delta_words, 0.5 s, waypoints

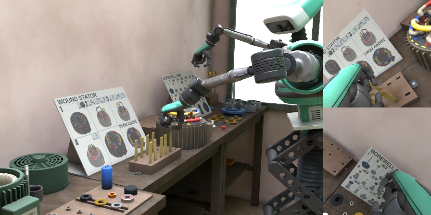R 224 186 2186, 11 99 -6, -88 12 46, 12, tips 18 28 107, 17 67 107, 7 43 74, -10 40 65, -22 39 59. L 36 374 1520, -11 99 4, 88 12 -46, 7, tips 18 -31 106, 18 -63 108, 6 -43 74, -10 -40 66, -21 -39 59. Base. Camera 1250, 0 18 98, 100 -1 0

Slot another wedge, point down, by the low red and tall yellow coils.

R right 0 open 1t500500500i500500500m500500500r500500500l500500500 L left 3 down 25 tipaway 0 close 5t500496500i501504500m500500499r500500500l500500500
